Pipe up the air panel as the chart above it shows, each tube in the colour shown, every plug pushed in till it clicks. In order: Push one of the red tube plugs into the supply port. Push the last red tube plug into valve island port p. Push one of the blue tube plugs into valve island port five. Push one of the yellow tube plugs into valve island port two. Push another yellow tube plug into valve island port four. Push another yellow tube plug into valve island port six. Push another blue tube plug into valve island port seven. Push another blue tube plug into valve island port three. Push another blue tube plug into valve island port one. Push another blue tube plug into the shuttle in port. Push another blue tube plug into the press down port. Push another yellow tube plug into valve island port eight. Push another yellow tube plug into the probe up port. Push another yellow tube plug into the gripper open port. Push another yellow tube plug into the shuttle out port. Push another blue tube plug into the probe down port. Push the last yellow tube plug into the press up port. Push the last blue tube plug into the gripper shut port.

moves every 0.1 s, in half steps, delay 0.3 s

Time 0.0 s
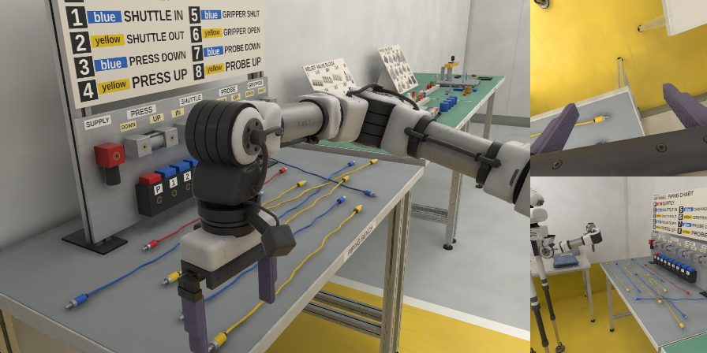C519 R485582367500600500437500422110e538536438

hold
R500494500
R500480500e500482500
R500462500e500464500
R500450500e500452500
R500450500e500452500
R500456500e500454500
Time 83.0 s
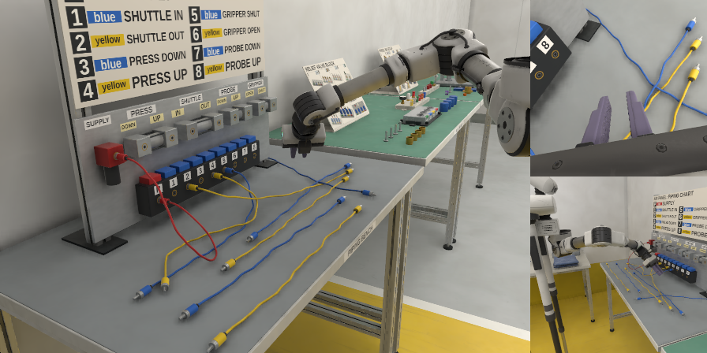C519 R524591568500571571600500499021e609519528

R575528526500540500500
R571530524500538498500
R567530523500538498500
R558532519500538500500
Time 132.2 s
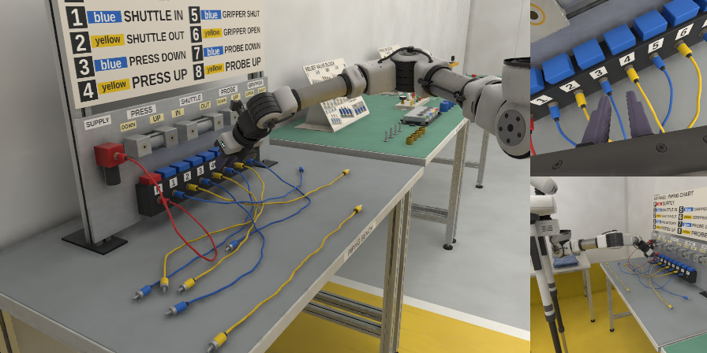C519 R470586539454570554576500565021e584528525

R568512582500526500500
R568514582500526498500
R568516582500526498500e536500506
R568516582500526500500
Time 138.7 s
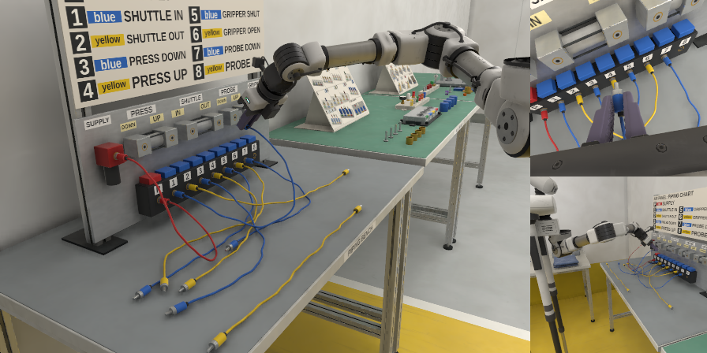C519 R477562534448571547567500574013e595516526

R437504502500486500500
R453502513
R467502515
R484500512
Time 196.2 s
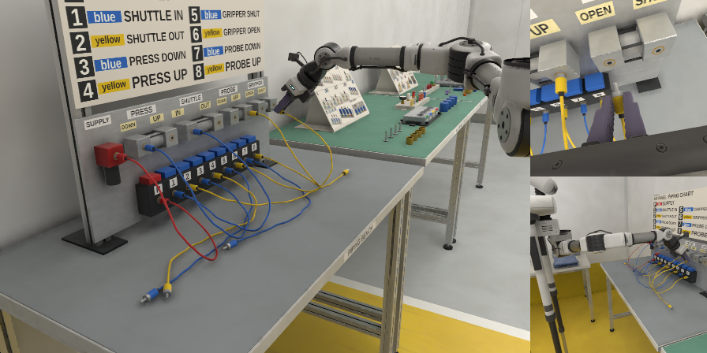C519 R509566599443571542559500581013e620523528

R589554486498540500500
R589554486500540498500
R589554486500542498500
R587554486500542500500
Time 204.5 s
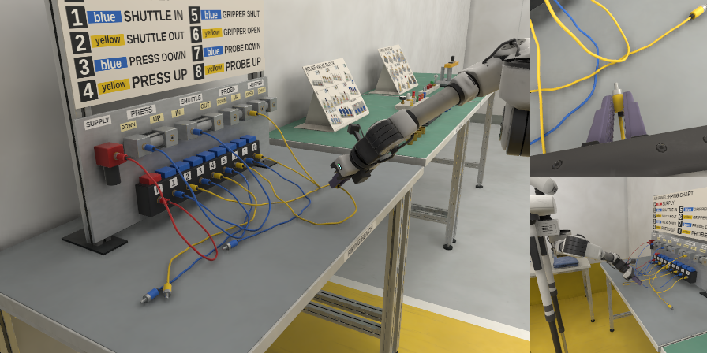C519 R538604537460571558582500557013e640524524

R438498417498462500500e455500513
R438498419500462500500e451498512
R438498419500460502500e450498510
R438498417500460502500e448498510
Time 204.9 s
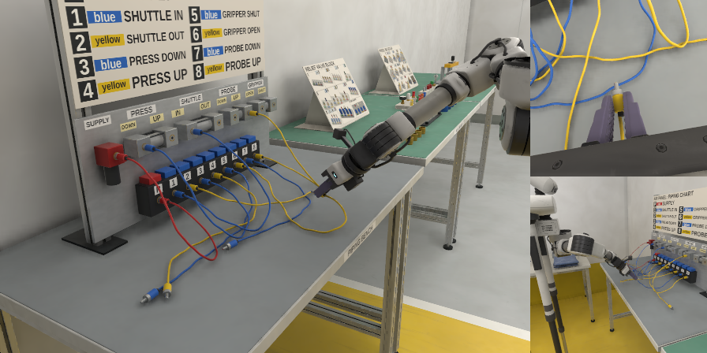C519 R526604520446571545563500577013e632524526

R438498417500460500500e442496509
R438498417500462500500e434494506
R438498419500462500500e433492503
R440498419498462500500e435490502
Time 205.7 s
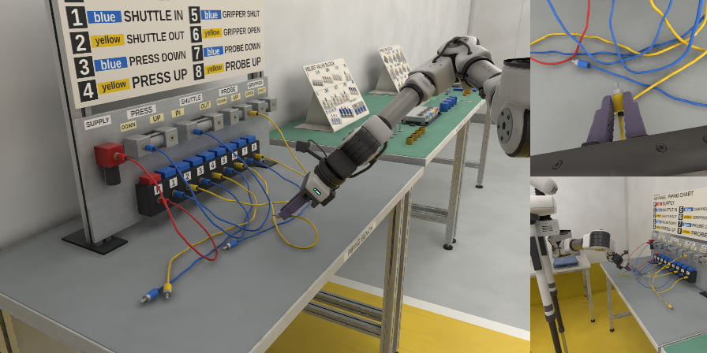C519 R501603487430571510514500599013e606522528

R440496417500462500500e429504489
R440496417498462500500e424490480
R440494417498460502500e416470466
R440492417500460500500e413468460
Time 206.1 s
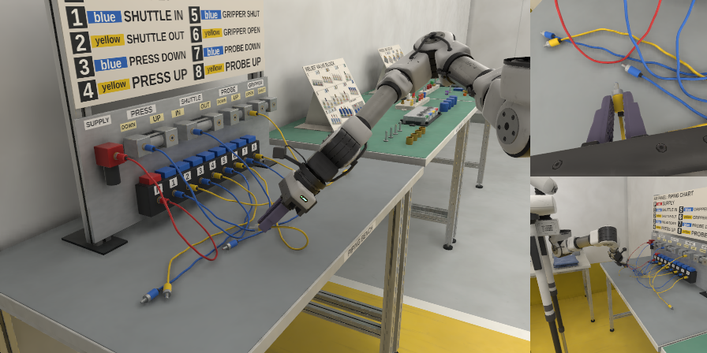C519 R489602470430571490486500599013e590520526

R444488422500462500500e423476461
R458476434500468500500e445472465
R477462456500476502500e474468475
R515450496500494500500e531490511
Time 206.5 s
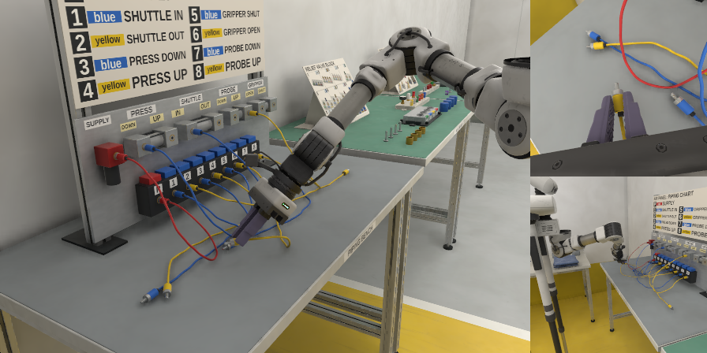C519 R477601453436571471460500591013e574515518

R547448534500508500500e580522543
R568450556500516500500e610542556
R571450560500518500500e613516541
R569454562500520500500e609502526
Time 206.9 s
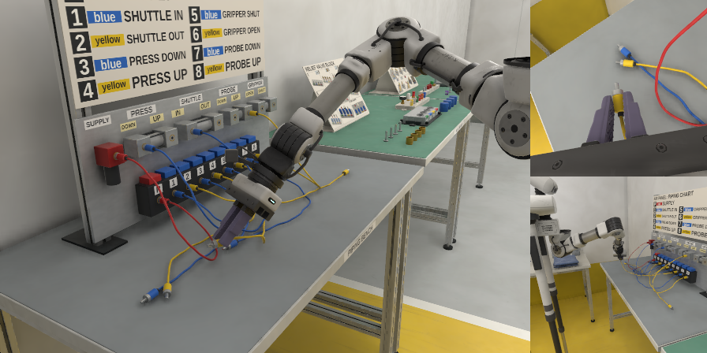C519 R477592448439571465451500587013e578513519

R569456564500520500500e613500518
R568456566500520500500e612492508
R566458569500520500500e615498504
R563460571500518500500e612506498
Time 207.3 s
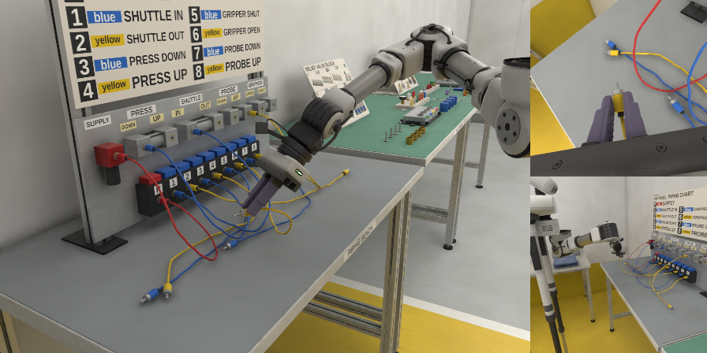C519 R491582461434571474463500593013e600516526

R561462575500520500500e611508492
R556462580500520498500e601490480
R554464582500520500500e598488473
R549466585500520500500e590488470
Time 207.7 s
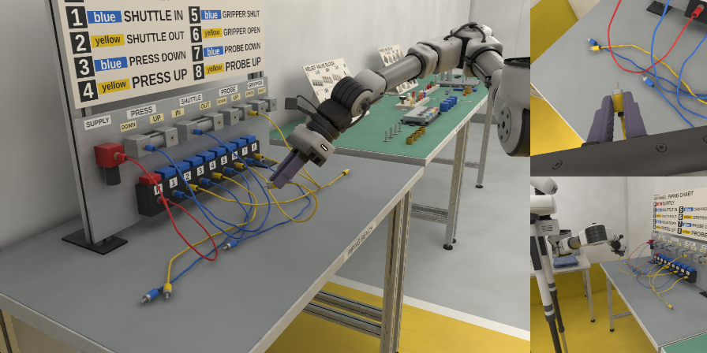C519 R504574475431571483476500597013e623516526

R547468587500520500500
R545468588500520498500
R544468590500520500500
R542470592500522500500
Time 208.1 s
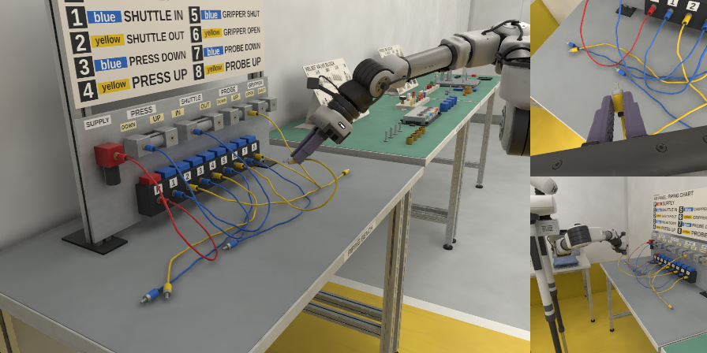C519 R513567490430571491488500599013e642514520

R540472592500522500500
R538474593500520500500
R537476595500520500500
R535478597500522500500
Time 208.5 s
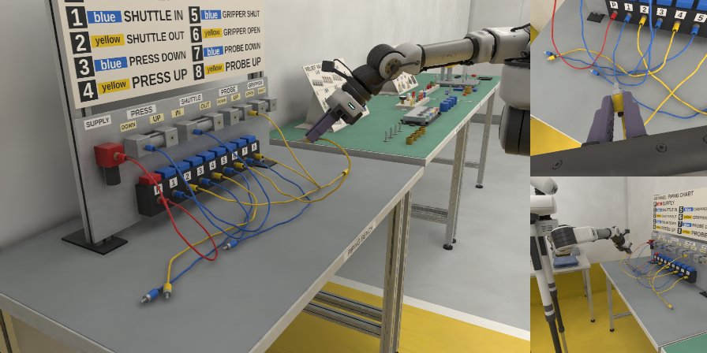C519 R522561509429571501502500600013e654515515

R533482597500524500500
R529488598500524500500
R526492601500524498500
R518496602502524498500
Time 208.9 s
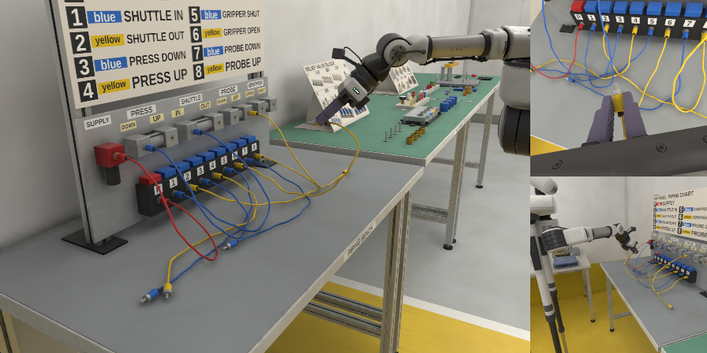C519 R529556528430571512517501599013e660516511

R508500603502524500500
R498504603500524500500
R489504604500524500500
R477506602502522500500
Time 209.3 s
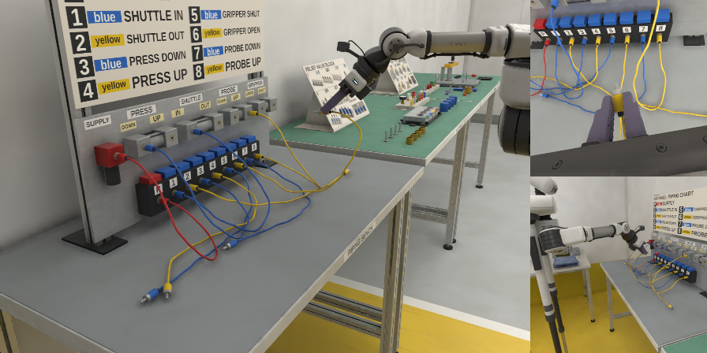C519 R534555548434571523533500594013e659515512

R470508598502520500500
R458510595500516500500
R449512589500512500500
R438518581
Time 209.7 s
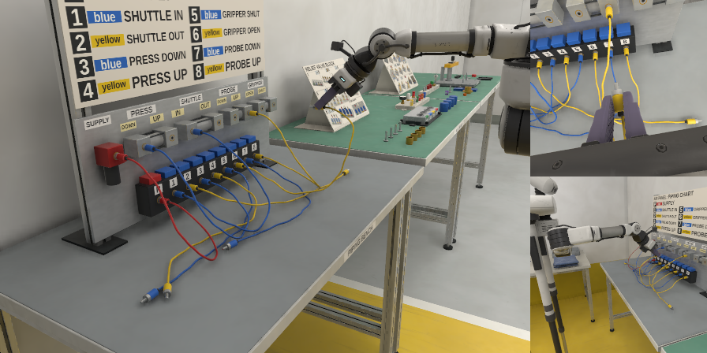C519 R530556572438571534549500587013e649515517

R436520569502504500500
R455516541
R481506515
hold
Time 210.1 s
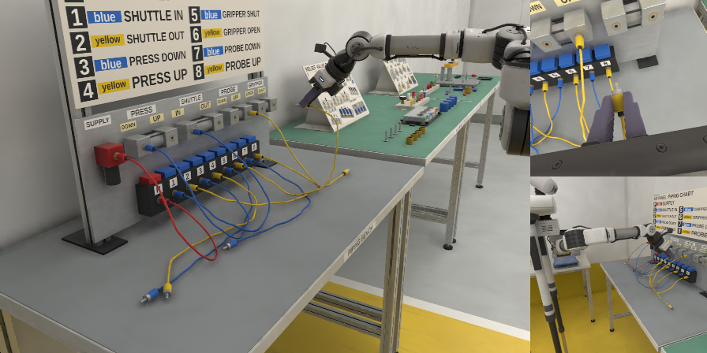C519 R520559587440571537553501585013e633519525

hold
hold
hold
hold
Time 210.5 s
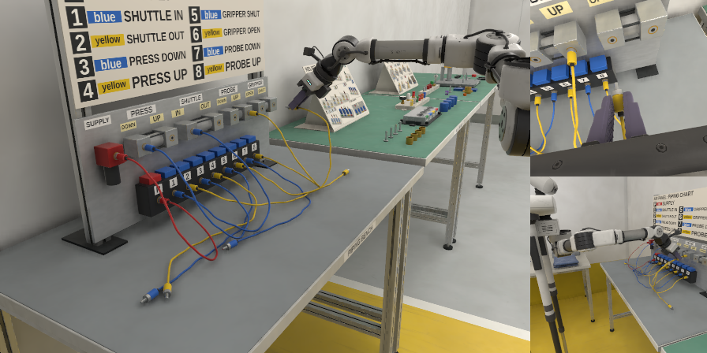C519 R516560591441571538554500584013e631520526

R472510524
R444520546
R433522550
R445514542
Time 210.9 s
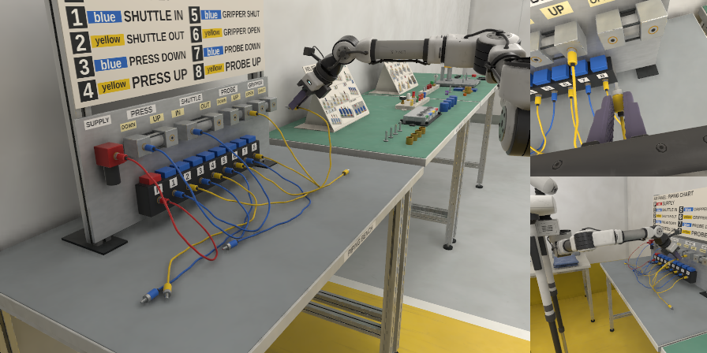C519 R515560592441571538554500584013e629521526

R459504530
R471500520
R484502510
hold
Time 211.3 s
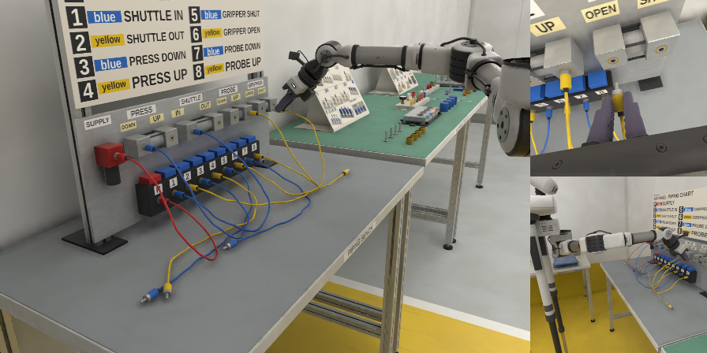C519 R503563600441571538554500584013e613526529

R500498502
hold
R500500500
hold
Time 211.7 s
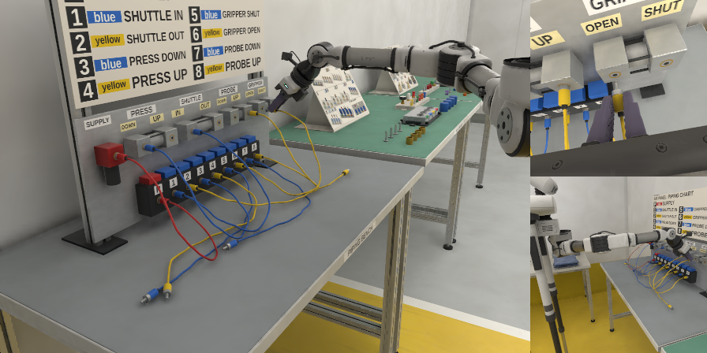C519 R501564602441571538554500584013e611526529

hold
hold
hold
hold
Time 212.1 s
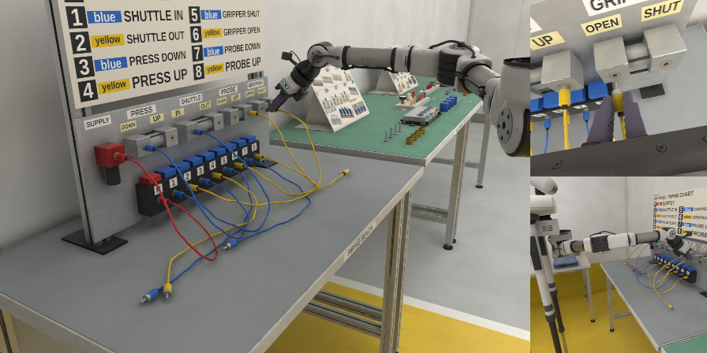C519 R501564602441571538554500584013e611526529

R493500505
R489498508
R484500510
R484500510
R484500510
R484500510
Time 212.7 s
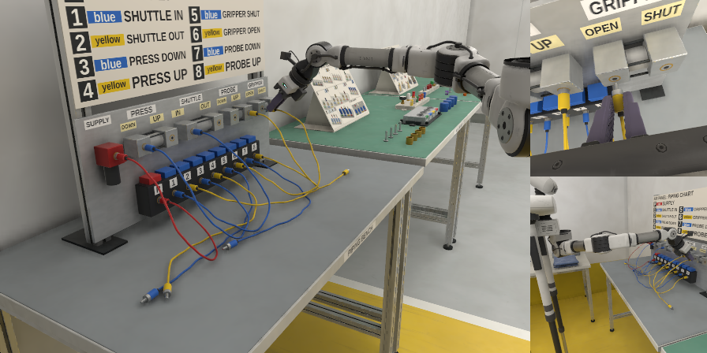C519 R499564603441571538554500584013e608527529

R482500511
R480500513
hold
hold
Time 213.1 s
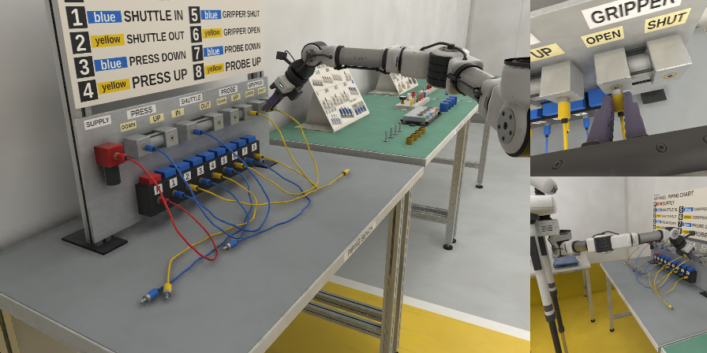C519 R497563604441572537554500584013e604528529

R495500503
R502500498
hold
R502500498
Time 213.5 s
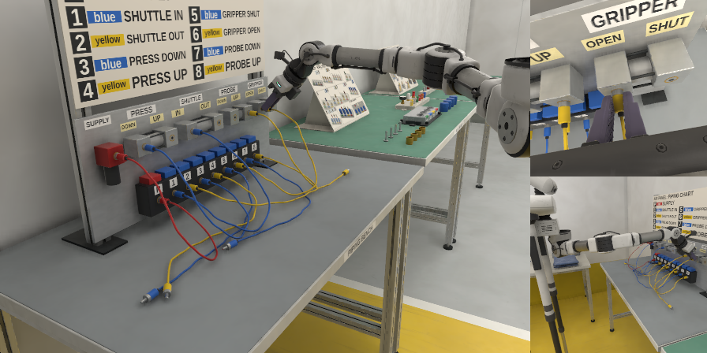C519 R496563605441572537554500584013e602528529

hold
hold
R502500498500500500514
R502500498500500500508
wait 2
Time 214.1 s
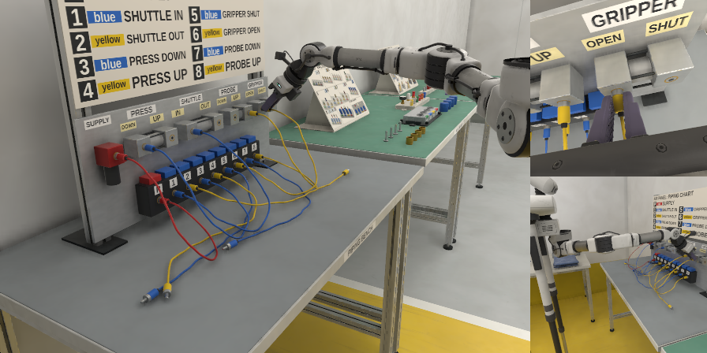C519 R496564605441571538554500584013e604528529

hold
hold
hold
hold
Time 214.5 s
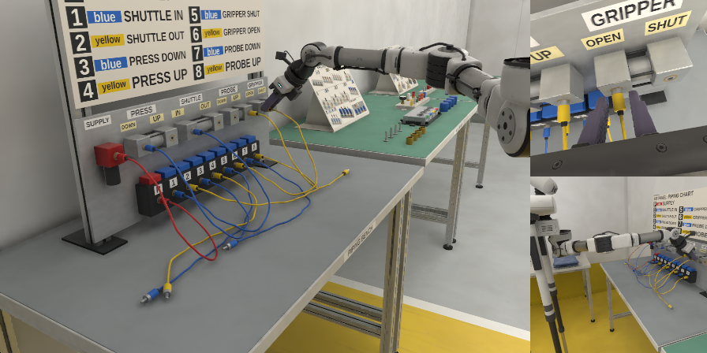C519 R497564605441571538554500584021e604528529

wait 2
R509484493
R522468487500502500500
R539458482500510500500
R552462478500520500500
R564482480500530500500
R572506483500536500500
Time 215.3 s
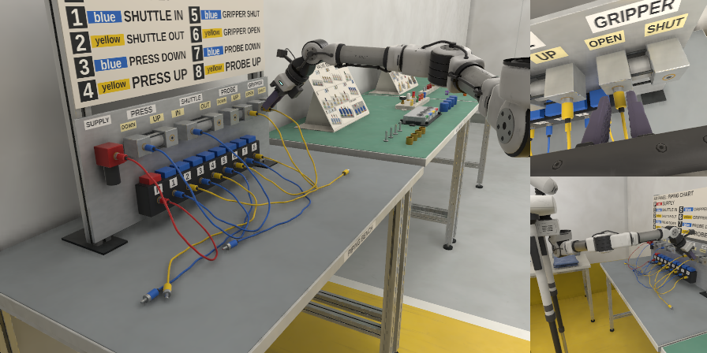C519 R499560603441571539555500584021e609524529

R571526487498540500500
R566538490498542500500e540486490
R562544494500542500500e529498495
R559548495500540500500e519500497
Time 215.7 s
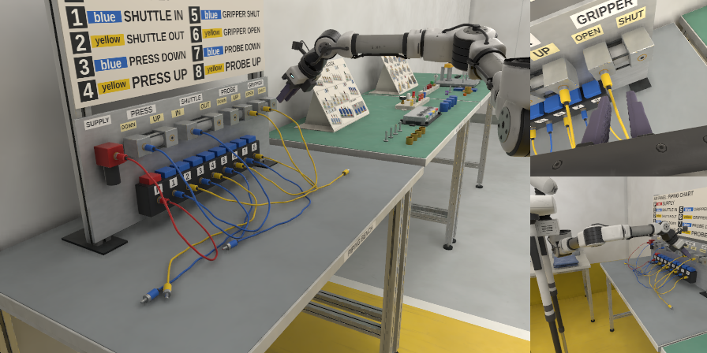C519 R514558599453571553574500567021e621513525

R556548495500540500500e511496496
R554550492498540500500
R552552494498542500500
R551552496500542498500
